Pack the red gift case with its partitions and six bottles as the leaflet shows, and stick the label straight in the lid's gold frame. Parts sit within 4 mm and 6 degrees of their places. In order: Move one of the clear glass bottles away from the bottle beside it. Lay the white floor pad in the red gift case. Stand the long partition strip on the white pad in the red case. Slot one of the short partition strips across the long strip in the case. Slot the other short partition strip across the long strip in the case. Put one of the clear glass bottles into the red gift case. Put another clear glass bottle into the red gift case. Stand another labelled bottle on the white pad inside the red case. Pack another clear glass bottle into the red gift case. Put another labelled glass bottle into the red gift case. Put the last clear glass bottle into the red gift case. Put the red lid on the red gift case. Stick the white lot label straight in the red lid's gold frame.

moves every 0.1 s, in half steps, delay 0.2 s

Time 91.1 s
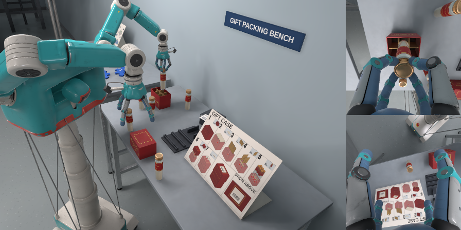C534 R469626436501600500550500587126t500427623i572500623m500572623r428500623e403564407 L490665627500600500597500475029t500522623i521500623m500480623r478500623e430570623

L501506502498500501500
L499508503
L498510501
L500506500
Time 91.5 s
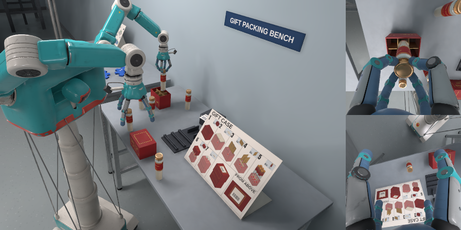C534 R469626436501600500550500587126t500427623i572500623m500572623r428500623e403564407 L491667627500600499597500475029t500522623i521500623m500480623r478500623e431571623

L503502501
L501502502
L498504501
L498508501
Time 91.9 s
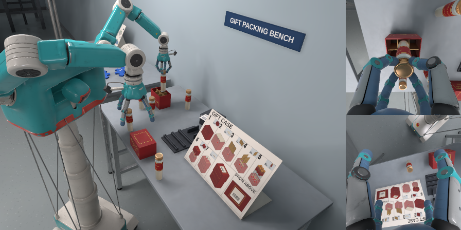C534 R469626436501600500550500587126t500427623i572500623m500572623r428500623e403564407 L491670627500600499597500475029t500522623i521500623m500480623r478500623e433572624

L498508501
L498504501
hold
hold
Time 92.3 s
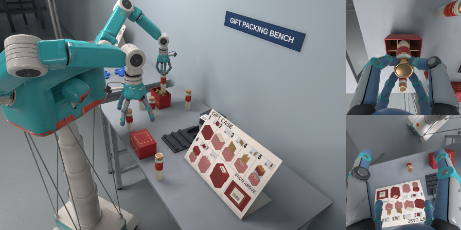C534 R469626436501600500550500587126t500427623i572500623m500572623r428500623e403564407 L491672627500600499597500475029t500522623i521500623m500480623r478500623e433573624

hold
L500518500
L500542500
L500558500
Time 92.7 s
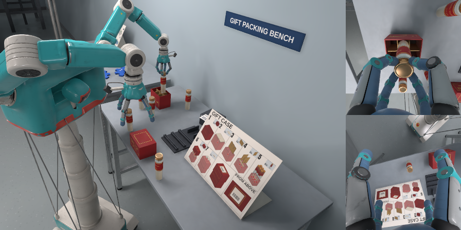C534 R469626436501600500550500587126t500427623i572500623m500572623r428500623e403564407 L491672627500600499597500475029t500522623i521500623m500480623r478500623e434573624

L500562500
L498554501
L498538501
L498526501
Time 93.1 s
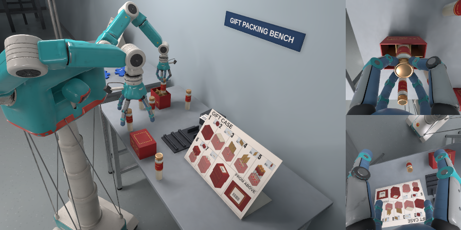C534 R469626436500600500550500587126t500427623i572500623m500572623r428500623e403564407 L491687627500600499597500475029t500522623i521500623m500480623r478500623e441580625

L498518501
L498508501
L498500501
Lt500488495i484501493m499516493r517501493
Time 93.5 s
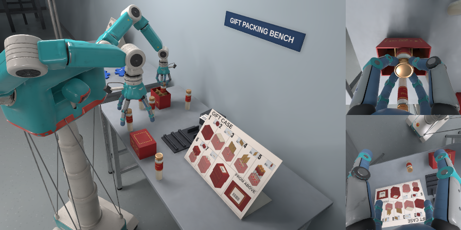C534 R469626436501600500550500587126t500427623i572500623m500572623r428500623e403564407 L491692627500600499597500475029t500522623i521500623m500480623r478500623e443582625

Li484501493m499516493r517501493
Lt500491496i488501495m499513495r513501495
Lt500497499i496500499m500504499r505500499
Lt500501500i501500500m500499500r499500500
Lt500502500i502500500m500498500r498500500
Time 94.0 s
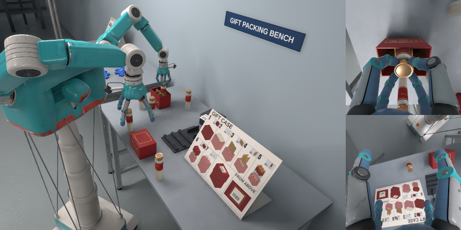C534 R469626436501600500550500587126t500427623i572500623m500572623r428500623e403564407 L491692627500600499597500475029t500522623i521500623m500479623r478500623e444583625

Lt500503499i503500499m500497499r497500499
L500498500t500504499i504500499m500496499r496500499
Lt500505500i505500500m500494500r496500500
Lt500503501
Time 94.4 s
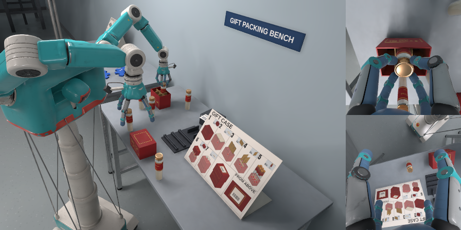C534 R469626436501600500550500587126t500427623i572500623m500572623r428500623e403564407 L491692627500600499597500475035t500525623i524500623m500477623r475500623e443583625

Lm500497500r498500500
Li502500500
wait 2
L498480501
L498460501t500504500i504500500m500496500r496500500
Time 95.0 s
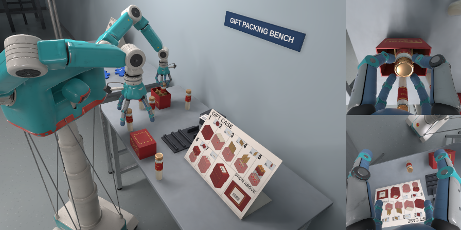C534 R469626436501600500550500587126t500427623i572500623m500572623r428500623e403564407 L491692627500600499597500475044t500529623i528500623m500471623r472500623e444583625

L501448497500502500500
L511446494e479484501
L535454484500504500500e494500502
L558466477500508500500
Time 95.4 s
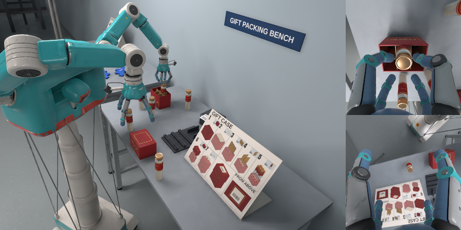C534 R469626436501600500550500587126t500427623i572500623m500572623r428500623e403564407 L491684627500600499597500474050t500532623i532500623m500468623r469500623e439578625

L582476467500510500500
L597480462500510500500
L604480458500512500500
L600482459502512499500
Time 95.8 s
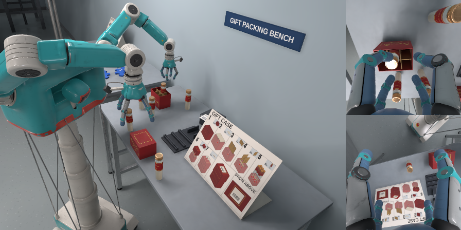C534 R469626436501600500550500587126t500427623i572500623m500572623r428500623e403564407 L506677621500600499595500468052t500533623i533500623m500467623r468500623e447585624

L591490462502510499500
L577504466499508498500
L556524478499508498500
L534538487502506499500
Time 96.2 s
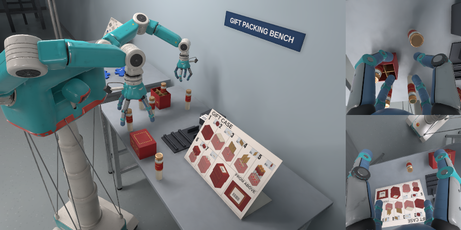C534 R469626436501600500550500587126t500427623i572500623m500572623r428500623e403564407 L527675611500600500592500461052t500533623i533500623m500467623r468500623e461598620

L515540493
L504534499499502498500
L499518503
L498504501
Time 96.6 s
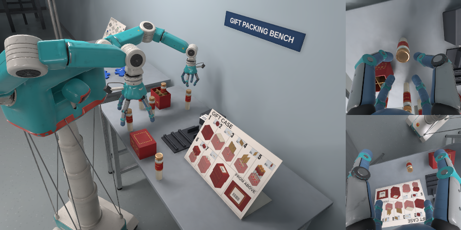C534 R469626436501600500550500587126t500427623i572500623m500572623r428500623e403564407 L534682608500600500591500458052t500533623i533500623m500467623r468500623e466604617

hold
hold
L496516501
L493536504502500499500e509510495
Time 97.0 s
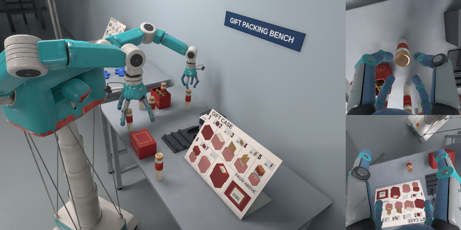C534 R469626436500600500550500587126t500427623i572500623m500572623r428500623e403564407 L534685608500600500590500457052t500533623i533500623m500467623r468500623e466605617

L493544504
L498536501500500500500
L498522501
hold
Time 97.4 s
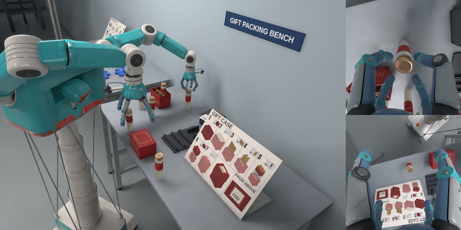C534 R469626436500600500550500587126t500427623i572500623m500572623r428500623e403564407 L533693609500600500590500457052t500533623i533500623m500467623r468500623e467608616

hold
Lt500495500i496500500m500504500r504500500
Lm500505500r505500500
Lt500495500i496500500m500505500r505500500
Lt500495500i496500500m500505500r505500500
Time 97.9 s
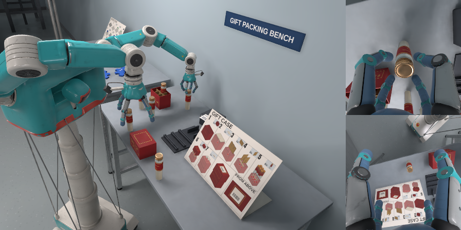C534 R469626436501600500550500587126t500427623i572500623m500572623r428500623e403564407 L533694609500600500590500457050t500532623i532500623m500468623r468500623e468608616

Lt500495500i496500500m500505500r505500500
Lt500495500i496500500m500505500r505500500
Lt500495500i496500500m500505500r505500500
Lt500494500i496500500m500505500r505500500
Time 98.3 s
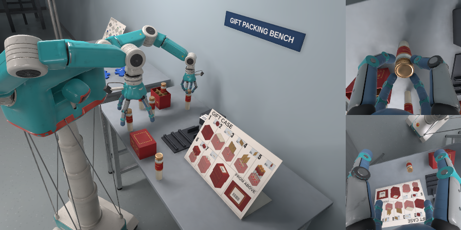C534 R469626436501600500550500587126t500427623i572500623m500572623r428500623e403564407 L533694609500600500590500457036t500524623i526500623m500475623r475500623e468608616

Lt500500499i496500500m500501500r501500500
Lt500500499i495500500
Lt500497499i499500500m500503499r503500499
Lt500492498i494500498m500509497r510500497
Lt500488496i489500495m500514494r515500494
hold
Lt500490496
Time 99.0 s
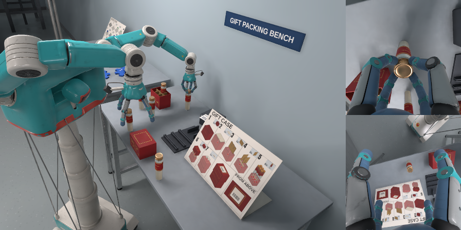C534 R469626436500600500550500587126t500427623i572500623m500572623r428500623e403564407 L533694609500600500590500457029t500521624i522500623m500478623r479500623e468608616

Lm500513495
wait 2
L498482501
L498464501
L500444500
L497428499
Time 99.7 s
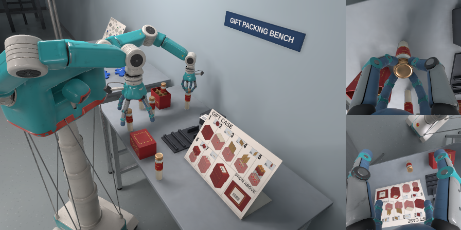C534 R469626436500600500550500587126t500427623i572500623m500572623r428500623e403564407 L533692609500600500590500457029t500521624i522500623m500478623r479500623e467608616

L498410501t500489495i487500494m500515493r515500493
L498398501t500487494i485500493m500517492r517500492
L496394499i484500493m500518492r518500492
L496392499i485500493
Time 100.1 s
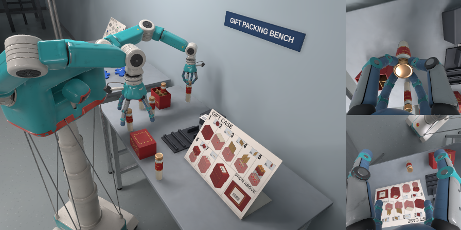C534 R469626436500600500550500587126t500427623i572500623m500572623r428500623e403564407 L533676609500600500590500457029t500521623i521500623m500478623r479500623e464601618

L498390501
L498390501
L498404501
L496416501
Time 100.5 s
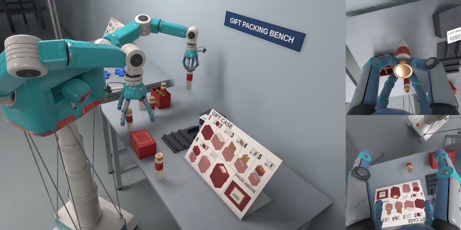C534 R469626436500600500550500587126t500427623i572500623m500572623r428500623e403564407 L533650609500600500590500457029t500521623i521500623m500478623r479500623e460593619

L498438501
L498456501
L498476501
hold
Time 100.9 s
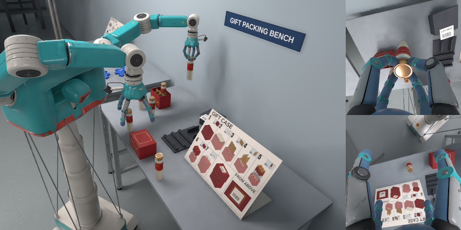C534 R469626436500600500550500587126t500427623i572500623m500572623r428500623e403564407 L533637609500600500590500457029t500521623i521500623m500478623r479500623e461591618

hold
B499500500
B491500500
B478500500
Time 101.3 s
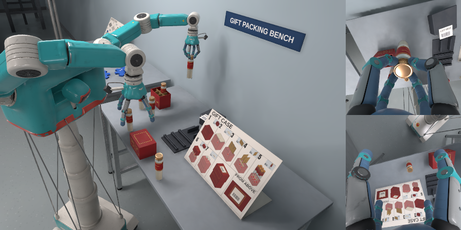C534 R469626436500600500550500587126t500427623i572500623m500572623r428500623e403564407 L533636609500600500590500457029t500521623i521500623m500478623r479500623e461591618

B464500500
B453500500
B447500499
B447500499
